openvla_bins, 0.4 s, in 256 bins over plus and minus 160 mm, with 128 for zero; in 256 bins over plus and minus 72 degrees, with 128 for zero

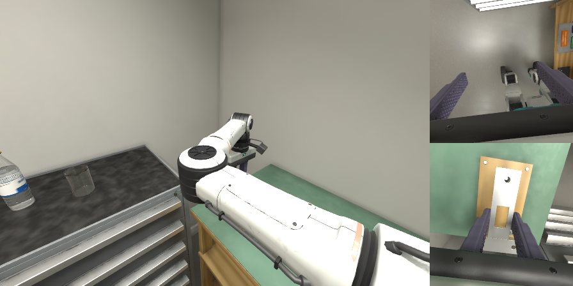R 83 169 685, 0 91 42, -78 26 -57, 39. L -343 192 160, 0 91 42, 77 -27 58, 128. Base. Head -40 25. Camera 560, 0 -91 -42

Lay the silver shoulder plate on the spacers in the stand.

128 130 129 128 128 128 0 128 128 128 128 128 128 255 128 128 128 128 128
